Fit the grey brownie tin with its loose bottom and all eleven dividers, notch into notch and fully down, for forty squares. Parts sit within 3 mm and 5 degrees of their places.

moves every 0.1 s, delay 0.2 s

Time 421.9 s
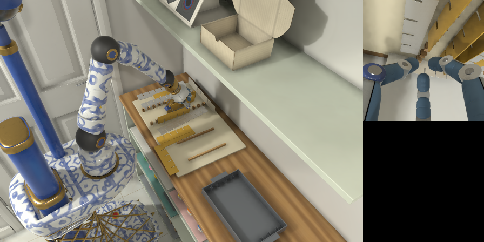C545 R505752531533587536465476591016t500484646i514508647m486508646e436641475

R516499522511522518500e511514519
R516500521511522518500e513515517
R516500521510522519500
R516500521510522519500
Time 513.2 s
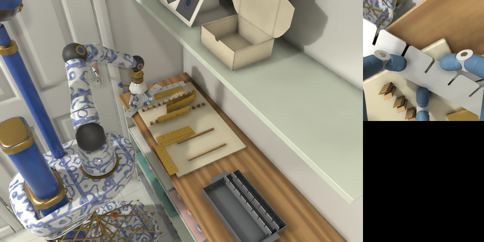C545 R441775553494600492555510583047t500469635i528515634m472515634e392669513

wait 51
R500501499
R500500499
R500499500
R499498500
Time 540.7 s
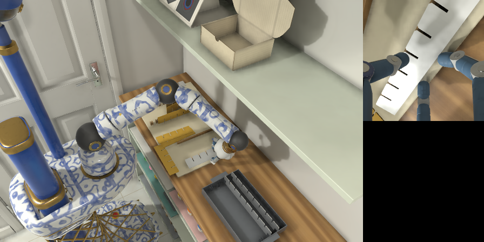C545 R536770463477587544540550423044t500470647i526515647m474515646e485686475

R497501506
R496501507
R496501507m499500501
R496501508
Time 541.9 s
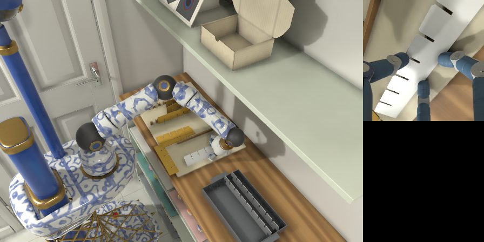C545 R534770468477587544540550423043t500470647i526515647m475515647e483685479

R501482499
R500488500
hold
hold
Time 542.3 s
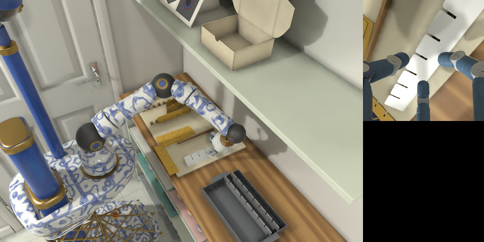C545 R534763468477587544540550423044t500470647i526515647m474515647e481682478

hold
R500499501498500499500
R499499502495500497500
R498498504490500495500
R498498505486500493500
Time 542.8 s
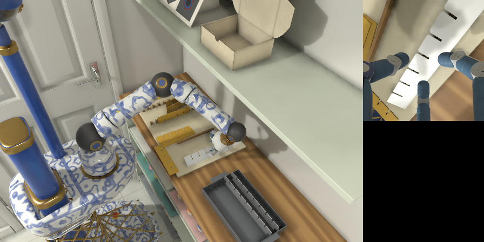C545 R534762468478587544540549423044t500470647i526515647m474515647e481681479

R497497506483500491500
R496497506480501490500e468497540
R496497507476501488500
R496498508474500487500
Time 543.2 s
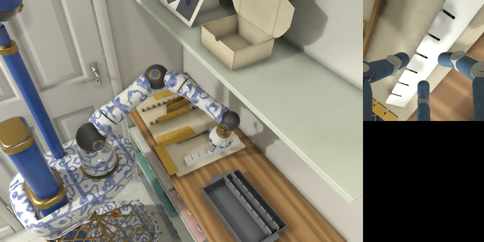C545 R533762469486595527544531415044t500470647i526515647m474515647e473677488

R496497508474500487500
R496498507476500488500
R497498507480500490500e467522532
R497499505484500492500e473524526
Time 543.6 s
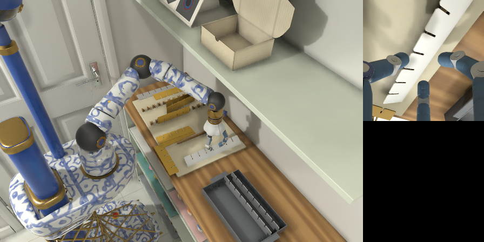C545 R532761471504600493545492411044t500470647i526515647m474515647e457679506

R498499504488500494500
R498500503492500496500
R499500501496500498500
R500500500
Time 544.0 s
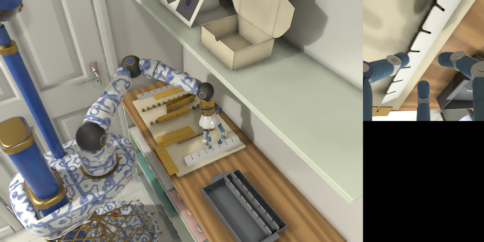C545 R532760473516594470543466416044t500470647i526515647m474515647e445688517

hold
hold
R501507499
R502514498500501500500
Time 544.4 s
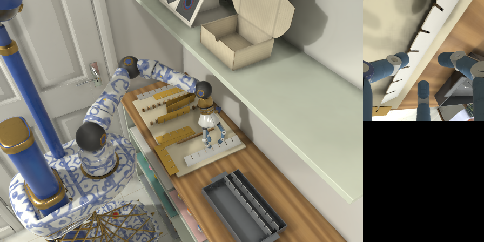C545 R532760473517593467542463417044t500470647i526515647m474515647e444689518

R501517498
R500515499
R500511499
R501508498
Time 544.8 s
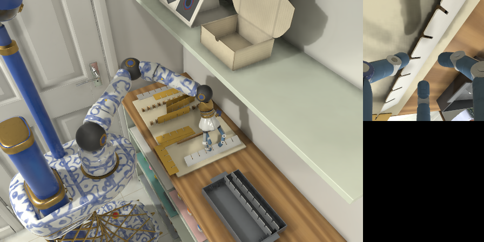C545 R532765472517593467542463417044t500470647i526515647m474515647e445691518

R502505497
R502502495t500501500i499500500m501499500
R502499495m501500500
R502497495502500501500t500503500i498499500m502499500
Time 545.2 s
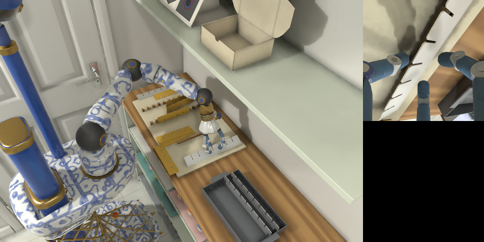C545 R532768471517593467542463417044t500470647i526515647m474515647e446693518

R502497496504500502500t500504499i495497498m506497498
R503497495506500503500t500509497i489493496m511493496
R503497495507500504500t500513495i484490493m517490492
R503497494508500504500t500512496i486492494
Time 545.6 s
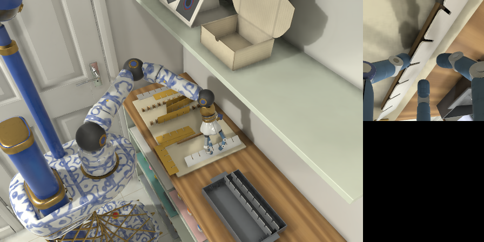C545 R533768470515594470542467416036t500473646i522513646m478513646e448691517

R503497495509500504500t500510497i489493495m512493495e515490487
R502497496509500504500t500505499i495497499m505497499
R502497496509499505500t500505499i495497499m505497499
R502497496509500505500t500506498i493497497m506497497
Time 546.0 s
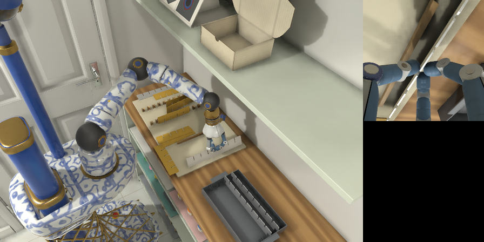C545 R534767468510598481544479413003t500487642i507504639m493504639e454686511

R502497497508500504500t500508497i492496496m508496496
R501496498507500503500t500508497i492496496m508495496
R501497498506500503500m509495496
R501498498506500503500t500508497i491495495
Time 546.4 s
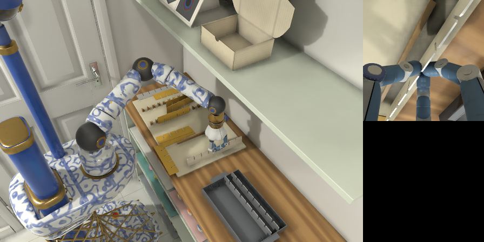C545 R535766467504600493545492411000t500489642i506503640m494503640e460683505

R501500499504500502500i490495495m510494495
R500500499t500509496m510494494
Ri489494494
Rt500510495m511494493
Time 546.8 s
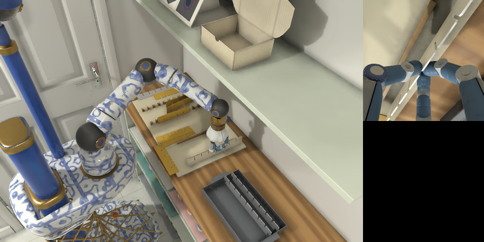C545 R535765466500600500545500411000t500490643i506503642m495503642e464681501

hold
Ri489494493m511493493
Rt500510495
Ri488493493m512493493
hold
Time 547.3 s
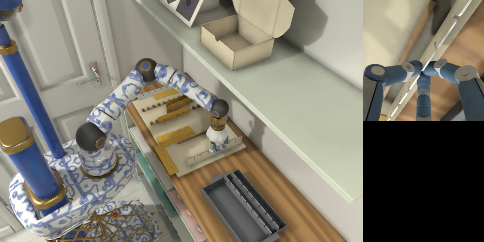C545 R535765466500600500545500411000t500490644i506503642m495503642e464681501

Rt500511494i488493492m512493492
R500498500
R500493500i487493492
R500486500
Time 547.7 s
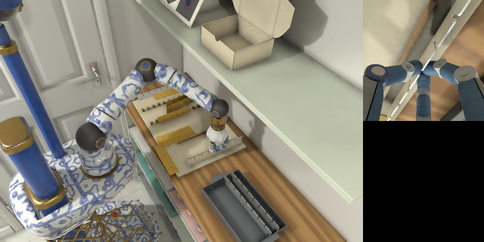C545 R535765466500600500545500411000t500490644i506503643m495503643e464681501

R499477500
R500469499500501500500t500512494e495489497
R502462491500507500500e498489494
R504461482500514500500m513493491e503490489
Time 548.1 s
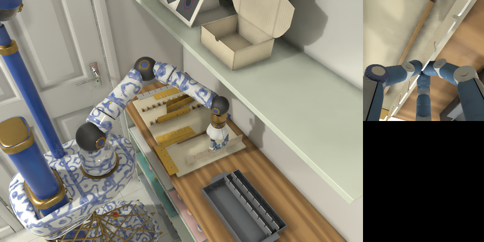C545 R535760466500600500545500411000t500490644i506503643m495503643e463678500

R508473465500522501500i487493491m513492491e513496483
R511487453500527501500e523503478
R512497447500529500500e527508476
R511500449500529500500e526510475
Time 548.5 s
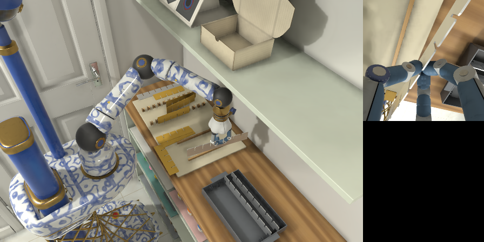C545 R536746461500600500532499405000t500490644i506503643m495503643e464674496

R511500451500530500500e525511474
R511500452500530500500e524510472
R511500452500529500500e523511470
R510500452500529500500e521511468
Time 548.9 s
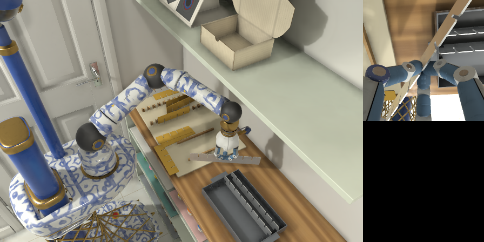C545 R541745438499600500485500401000t500490644i506503643m495503643e475678485

R511500451499529500500e521513465
R511499450499529500500
R511500451500528500500
R510501454500525499500
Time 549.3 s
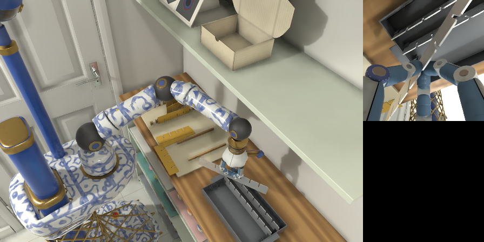C545 R546745418498600499446499416000t500490644i506503643m495503643e485683472

R508509463500521499500
R506516474500517499500
R504519487500511499500
R501516495500505500500
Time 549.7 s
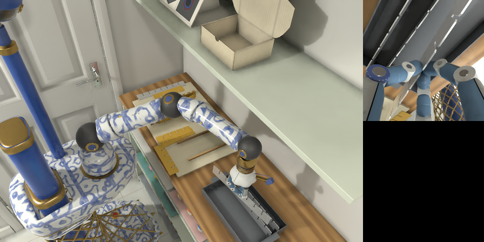C545 R549746401498600500422498438000t500490644i506503643m495503643e491687455

R500509500499502500500e502508503
R500503500
hold
hold
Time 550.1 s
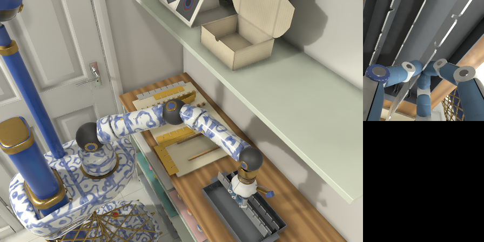C545 R550753396498600500414498450000t500490644i506503643m495503643e492691452

hold
hold
R499502499501500497500
R497504499502501495500
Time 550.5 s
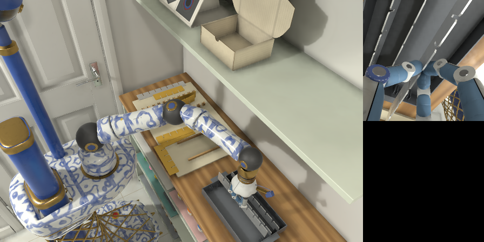C545 R550753396498600499414498450000t500490644i506503643m495503643e492692452

R497505500503501496500
R498506502503500499500
R499507501502500502500
R500507500502500502500
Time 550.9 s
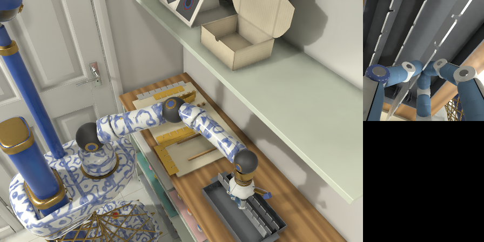C545 R550755396503600502413504451000t500490644i506503643m495503643e492691454

R500505499
R500503498
R502501497
R503501495
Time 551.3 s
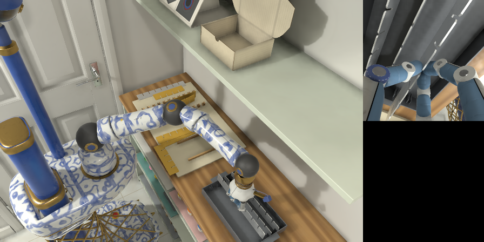C545 R550757396501600505413503451000t500490644i506503643m495503643e492692452

R502502496499500499500
R501504498
R500508499498500499500
R499511500497500499500
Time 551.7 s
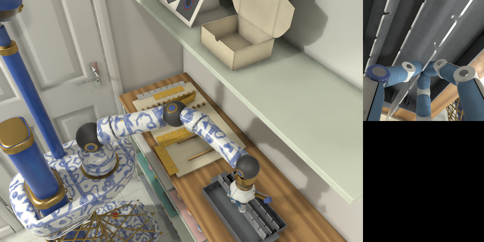C545 R550758395502600504413504450000t500490644i506503643m495503643e493693451

R499512500
R499513500498500499500
R500513499
R500511499
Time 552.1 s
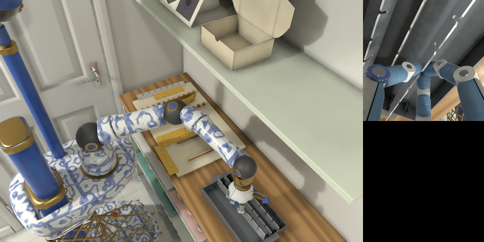C545 R550762395503600502413503450000t500490644i505503643m494503643e493694454

hold
hold
hold
R500500500t500509496i490494494m510494494
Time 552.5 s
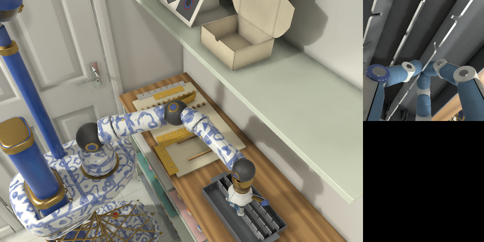C545 R550766395504600501413503450000t500490644i505503643m495503643e493695455

Rt500503498i497498498m504498498
R499500499t500499500i501500500m499500500
Rt500499500i501501500m499501500
Rt500499500
hold
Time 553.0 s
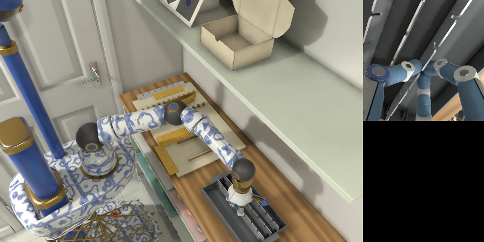C545 R550766395504600501413503450001t500489645i507504644m494504643e493695455

Rt500500499
hold
R499500500t500501499
Re501503501
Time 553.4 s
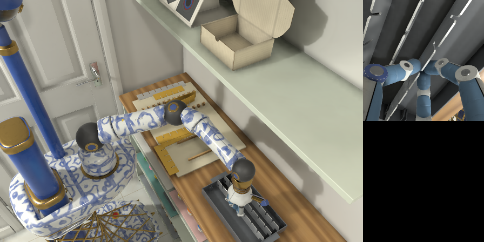C545 R550766395504600501413503450004t500487645i507505644m493504644e493695455

hold
hold
Rt500499500i502501500m498501500
Rt500495501i506503501m494503501
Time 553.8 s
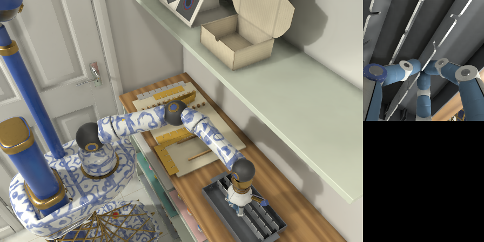C545 R550766395503600501413503450004t500488644i508505644m493504644e493696455

Rt500493501i507504502m492504502
Rt500494501i507504502m493504502
R499499500t500497501i505503502m495503502
hold
Ri502501501m498501501
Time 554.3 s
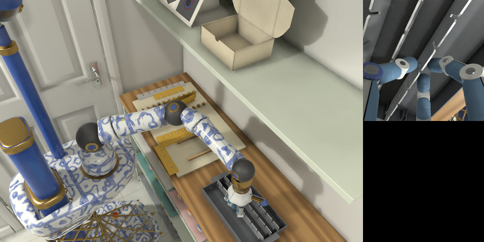C545 R550766395503600501413503450018t500481646i514508645m486508645e493696455

hold
hold
R500492499
R500483500
R498473503500496500500
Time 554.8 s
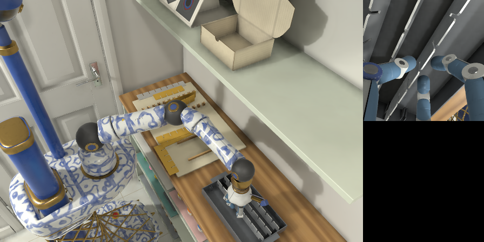C545 R549766395503600501413503450023t500480646i517510646m483510646e493696455

R495468511500490500500
R489474527500484500500e490481525
R483485542500479500500e485483541
R481494548500479500500e483485543
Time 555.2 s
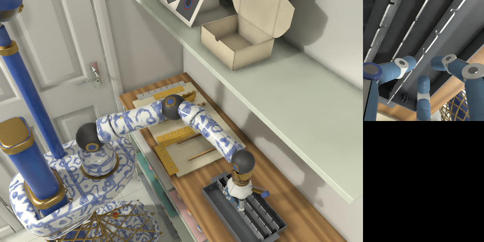C545 R548755398504600501418504442023t500480646i517510646m483510646e491690456

R482498543501482500500e482487537
R485500533501487501500
R490500524500492501500
R495500513500496501500
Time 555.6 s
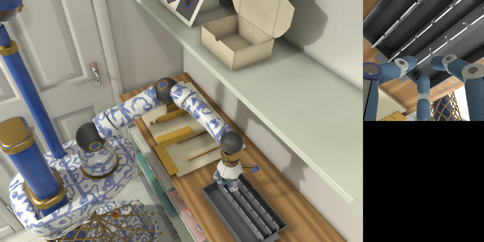C545 R541752416504600503437505422023t500480646i517510646m483510646e484683473

R498500505
hold
hold
Rt500499500
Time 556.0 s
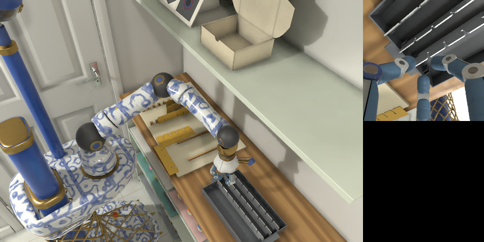C545 R539752421503600503441504419023t500480646i517510646m483510646e481681478

Rt500491503i508505503m492505503
Rt500471506i525515506m475515506
Rt500456504i543525503m457525503
Rt500452498i545526497m455526497
Rt500467495i532518494m468518494
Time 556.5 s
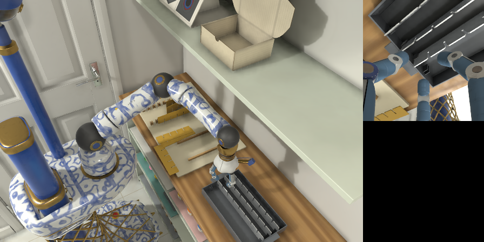C545 R539752421503600503441504419058t500462651i531518651m469518651e481681478

Rt500479495
hold
hold
R497500507500497500500t500506500i498499500m502499500
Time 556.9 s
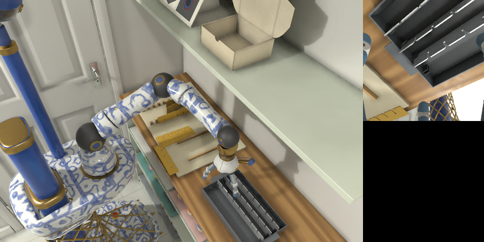C545 R539752421503600503441504419142t500419647i570540647m431540647e481681478

R494500514500495500500t500514500i493496500m507496500
R490499524500491500500i490494500m510494500
R487500531500488500500t500510499i491495499m509495499e483494524
R483500541500483500500t500506499i491495499m509495499e477493530
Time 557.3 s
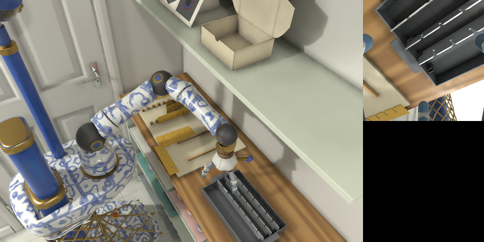C545 R537752424503600503445505416134t500427647i565538647m435538647e480681480

R480500549500479500500t500505500i491495500m510494500e470490532
R477499556501475500500t500505500i490494500m511494500e465488532
R475500559501473501500t500506500i489494500m511494500
R475500560501472501500t500507500i490494500m510494500
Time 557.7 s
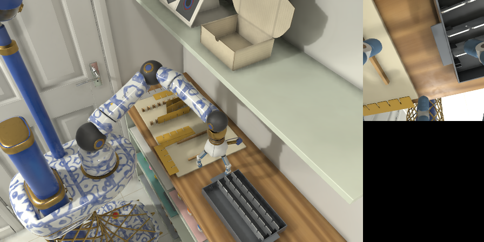C545 R530753442503600504469505405110t500435646i554531647m447531646e470677492

R475500560500471501500t500508500i490494500m511494500e460489523
R476499558501470500500t500508500i490494496m511494495e461491520
R476500557501470501500t500509500i490494493m510494492e464492517
R477500556501471501500t500509500i495497496m504497496e466492513
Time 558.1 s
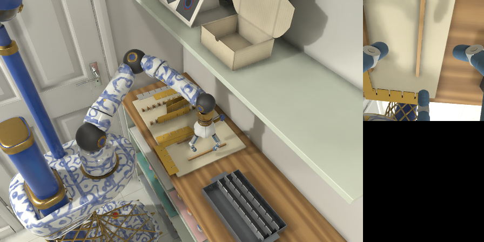C545 R520752467500600505510505401085t500444646i542524647m459524646e453672503

R478500555501471501500t500509499i496498495m503498496e468493510
R477500555501471501500t500511493e470495508
R477499555501470501500t500506498i495497498m504498498e472496507
R478500555501470501500t500512500i485491494m514492494e475497506
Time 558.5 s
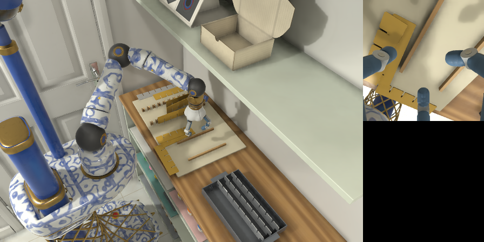C545 R511753487498600506545506411067t500454646i534519641m467519640e438669510

R478500555501471501500t500502498i500500499m499500500e478498505
R477500555501471501500t500506496i497498499m503498499e480500504
R477499556501471501500t500496497i508505502m493504502e482502504
R477499556501470501500t500498497e485504505
